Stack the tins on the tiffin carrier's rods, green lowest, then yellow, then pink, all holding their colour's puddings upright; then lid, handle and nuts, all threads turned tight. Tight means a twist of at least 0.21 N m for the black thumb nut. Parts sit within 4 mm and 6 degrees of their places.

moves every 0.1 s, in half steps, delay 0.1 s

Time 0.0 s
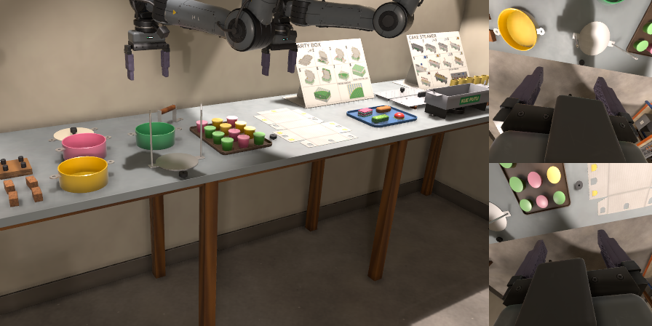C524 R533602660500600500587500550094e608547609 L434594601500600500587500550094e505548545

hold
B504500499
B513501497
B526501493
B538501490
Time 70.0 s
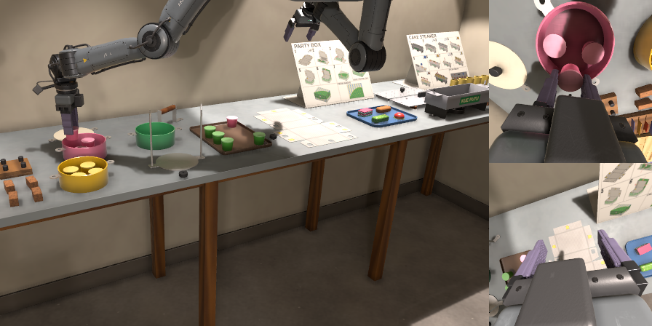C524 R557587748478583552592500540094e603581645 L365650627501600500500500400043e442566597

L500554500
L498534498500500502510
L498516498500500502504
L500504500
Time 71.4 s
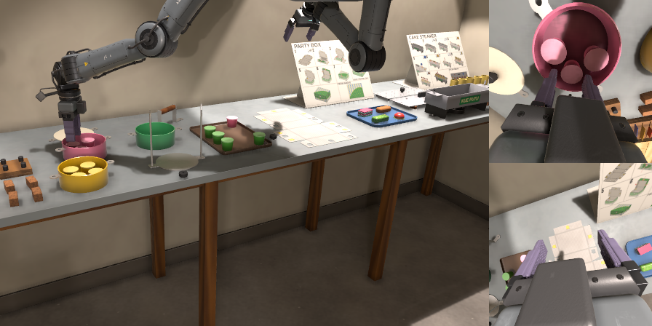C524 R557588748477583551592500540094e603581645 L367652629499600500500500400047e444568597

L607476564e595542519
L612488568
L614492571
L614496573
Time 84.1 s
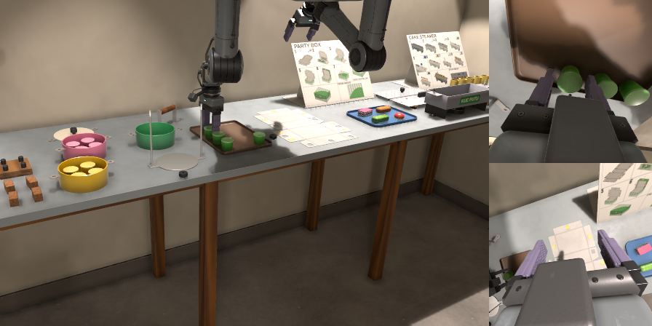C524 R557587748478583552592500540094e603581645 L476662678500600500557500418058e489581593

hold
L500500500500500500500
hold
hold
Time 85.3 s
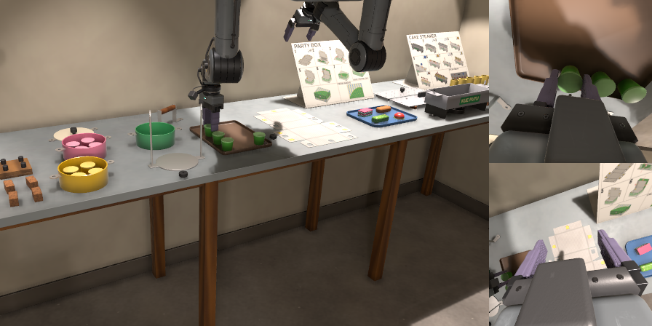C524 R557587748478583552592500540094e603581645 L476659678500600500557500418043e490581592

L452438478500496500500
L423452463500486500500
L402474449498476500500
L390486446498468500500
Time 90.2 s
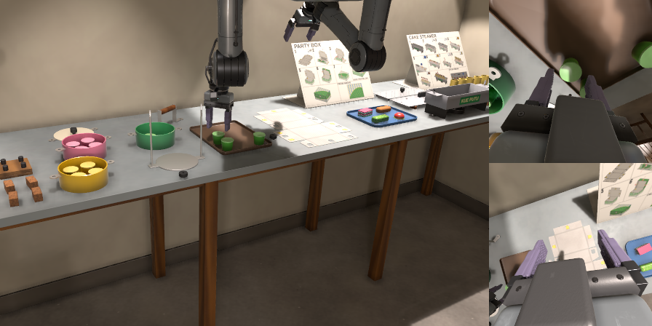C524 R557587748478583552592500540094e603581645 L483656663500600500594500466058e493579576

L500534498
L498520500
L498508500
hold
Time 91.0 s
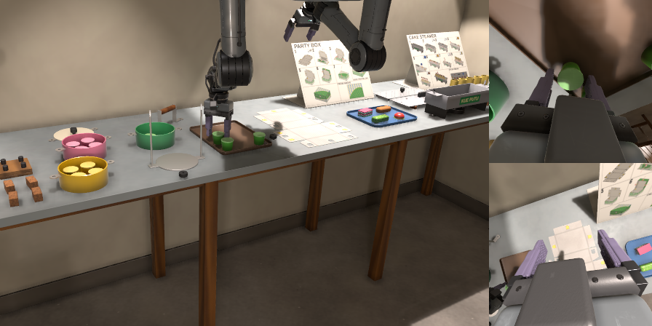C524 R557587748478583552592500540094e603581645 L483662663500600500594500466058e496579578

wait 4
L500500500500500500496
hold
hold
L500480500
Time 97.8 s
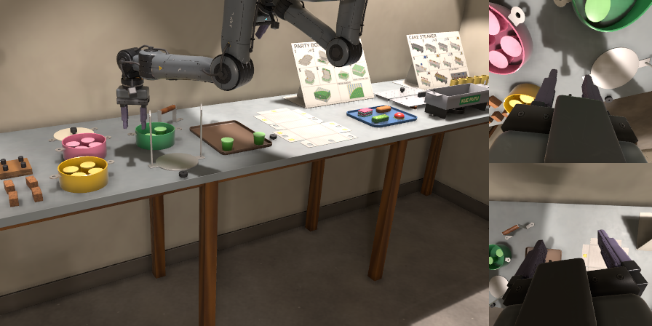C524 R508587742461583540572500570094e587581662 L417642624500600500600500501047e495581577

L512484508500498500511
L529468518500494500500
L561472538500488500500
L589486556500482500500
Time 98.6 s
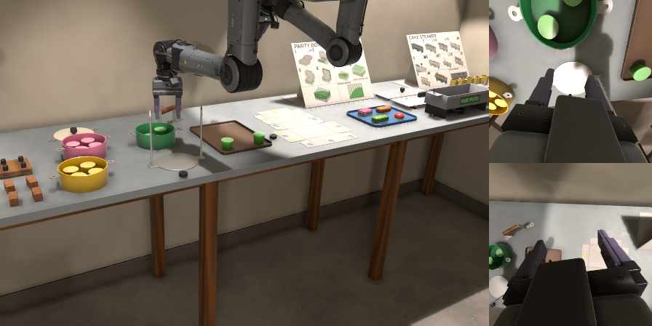C524 R508587742461583540572500570094e587581662 L445639641499600500598501522058e500581571

L614520557501474498500
L616520545500474500500
L620520522500474500500
L618520499501474498500
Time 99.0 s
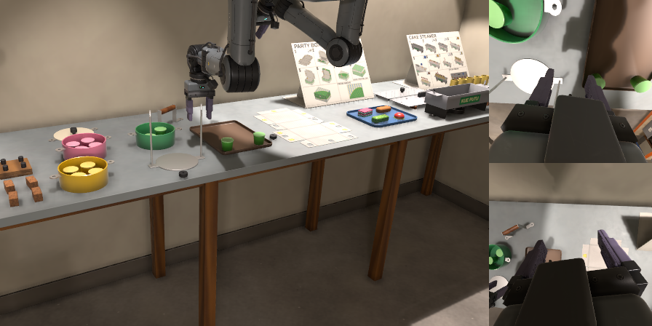C524 R508587742461583540572500570094e587581662 L470643653499600499591501541058e500581569

L601526484501478498500
L575532478500482500500
L545532486500486500500
L521528493501492498500
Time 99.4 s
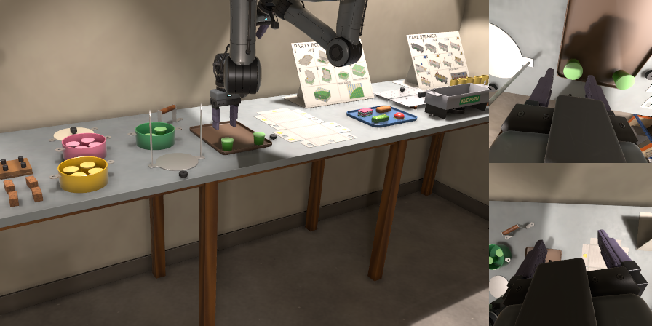C524 R508588742461583540572500570094e587581662 L490649649499600499583501555058e501580563

L508516497501496498500
L503506499
hold
hold
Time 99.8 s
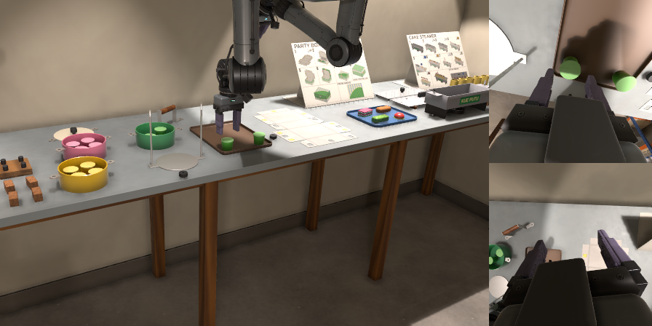C524 R508587742461583540572500570094e587581662 L492652649500600500582500558058e504580563

L500510500
L498524499
L500536500
L502540501
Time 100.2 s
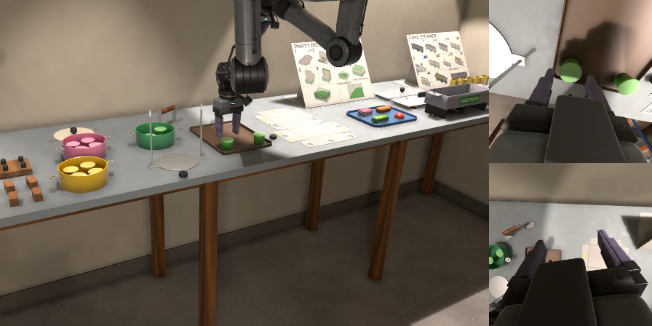C524 R508587742461583540572500570094e587581662 L492656649500600500582500558058e506580564

L500532500
L499520502
L498510499
hold
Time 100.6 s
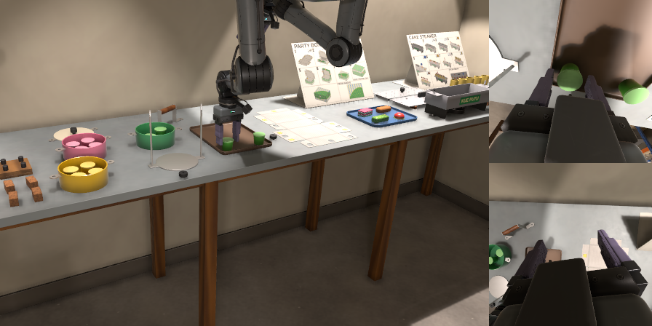C524 R508587742461583540572500570094e587581662 L492662649500600500582500558058e509580566

hold
L500500500500500500482
hold
hold
hold
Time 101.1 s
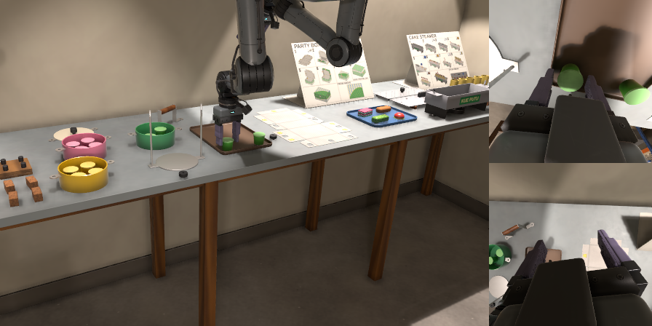C524 R508587742461583540572500570094e587581662 L492662649500600500582500558054e509580566

hold
hold
L500500500500500500496
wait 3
L499478502
L496452503
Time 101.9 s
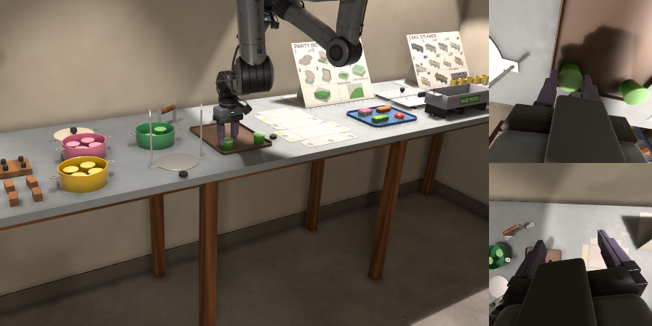C524 R508587742461583540572500570094e587581662 L492662649500600500582500558043e509580566

L479428503500498500500
L457416506500494500500
L423432512500486500500
L394458518500476500500
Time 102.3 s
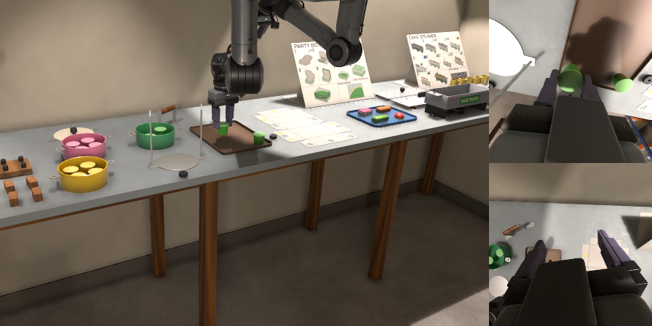C524 R508588742461583540572500570094e587581662 L485646650500600500580500560043e503580563

L380476522500468500500
L374486522499464502500
L376494518499462502500
L383500517500462500500
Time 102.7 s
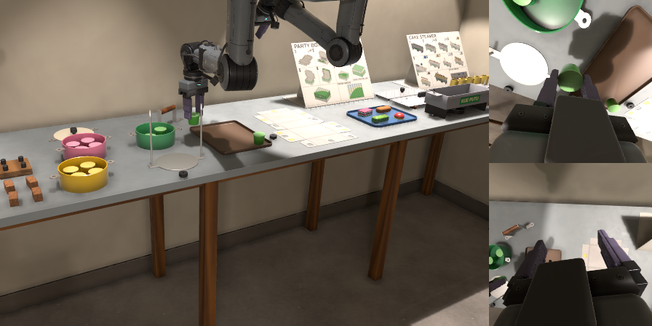C524 R508587742461583540572500570094e587581662 L459641654500600500562500578043e499581573

L401506517500464500500
L420514515499466502500
L447520508499474502500
L472520502501484503500
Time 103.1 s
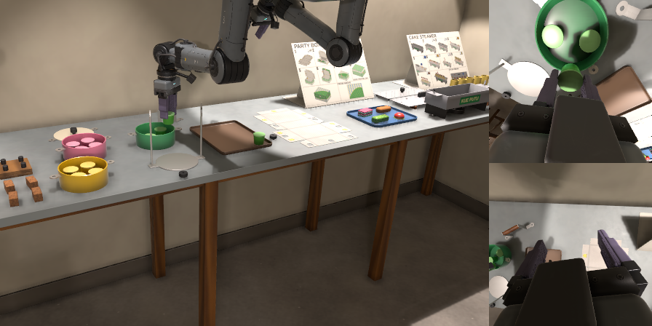C524 R508587742461583540572500570094e587581662 L438643657501600500539500592043e492580587

L491514500502492501500
hold
hold
hold
L502518501
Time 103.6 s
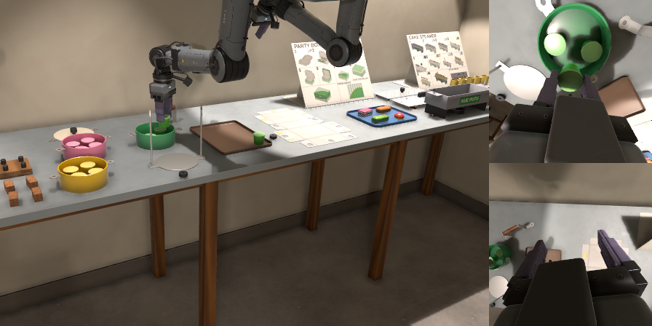C524 R508587742461583540572500570094e587581662 L436646658500600500534499594043e492579590

L502540501
L500558500
L500566500499500502500
L502554501e507494528
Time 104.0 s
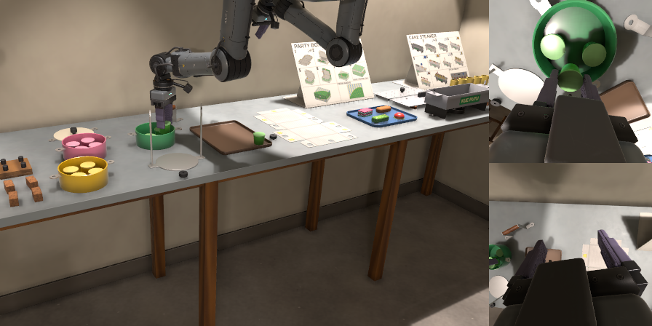C524 R508587742461583540572500570094e587581662 L436654657501600500534500594043e494579593

L501534503500500500510
L500516500500500500504
hold
hold
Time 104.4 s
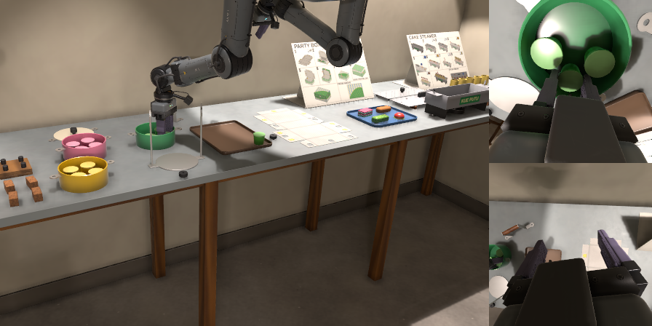C524 R508587742461583540572500570094e587581662 L436662658500600500534500594049e494578598

L500500500
hold
hold
hold
L500476500
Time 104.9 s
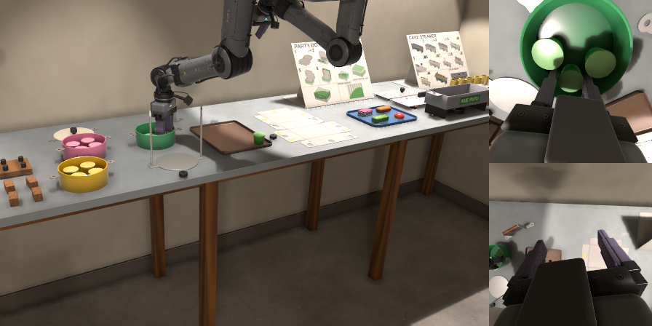C524 R508587742461583540572500570094e587581662 L436662658500600500534500594047e494578597

L504450502500500500511
L520428510
L545420522
L579442538
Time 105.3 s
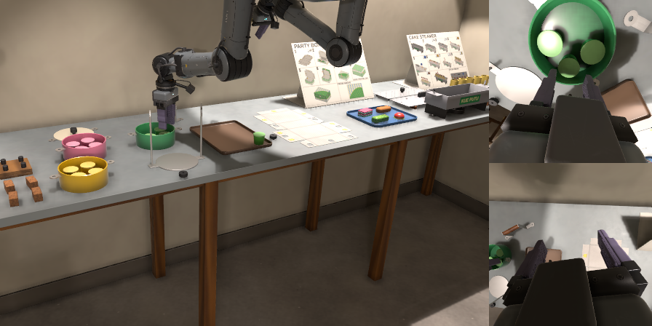C524 R508587742461583540572500570094e587581662 L439650659500600500534500594057e494579593

L608474548
L622494550
L622500546
L622502532
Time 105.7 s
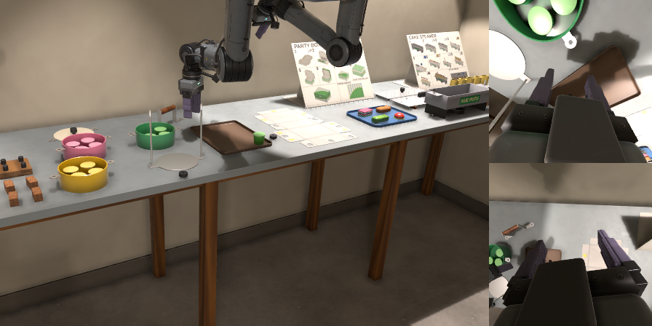C524 R508587742461583540572500570094e587581662 L463644669500600500534500594058e496580590

L626504520
L629504504
L627504490
L621506478
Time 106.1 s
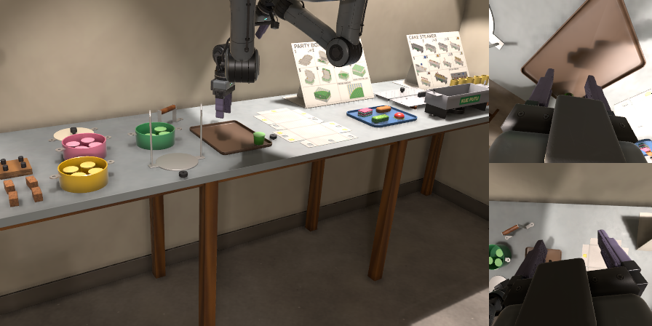C524 R508587742461583540572500570094e587581662 L491645673500600500534500594058e501580590

L618510472
L602516473
L583520480
L553524488
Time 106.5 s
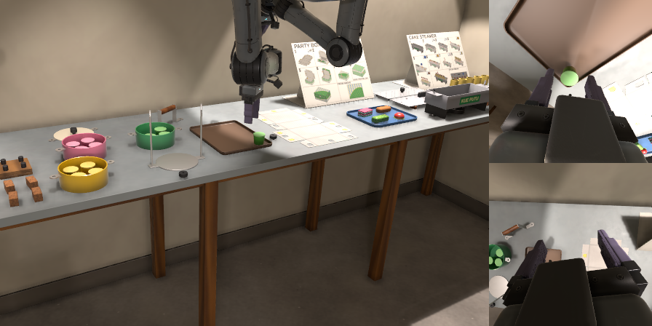C524 R508588742461583540572500570094e587581662 L515648667500600500534500594058e507580586

L528526493
L511518496
hold
hold
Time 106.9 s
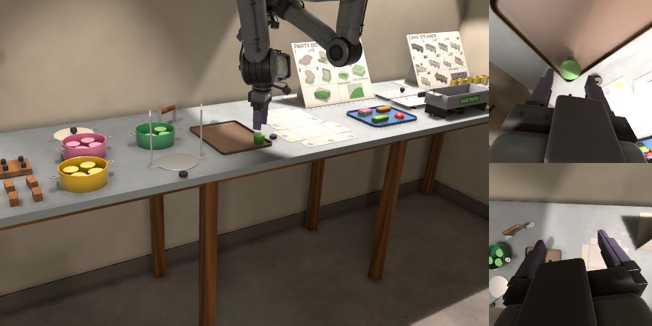C524 R508587742461583540572500570094e587581662 L521652666500600500534500594058e514579584

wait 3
Le487502494
Le477504489
L497500501e477504487
L499504502e486504489
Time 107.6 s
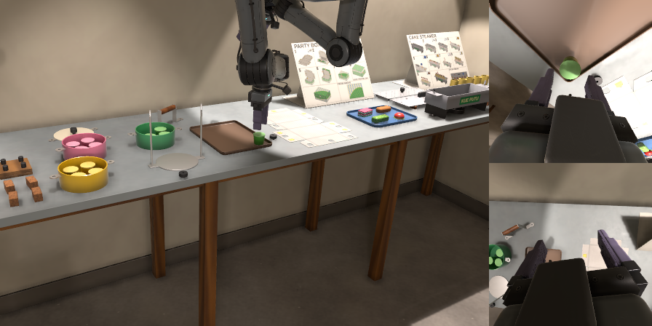C524 R508587742461583540572500570094e587581662 L521652666500600500534500594058e511580583

L500514500e499502493
L498526499e511500496
L500536500
L500538500
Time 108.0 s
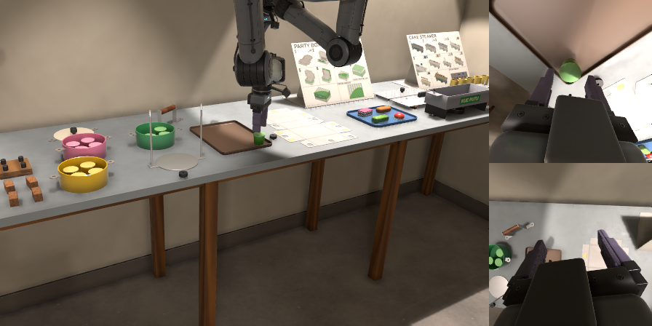C524 R508588742461583540572500570094e587581662 L520655666500600500534500594058e510580582

L501530498
L501518498
hold
hold
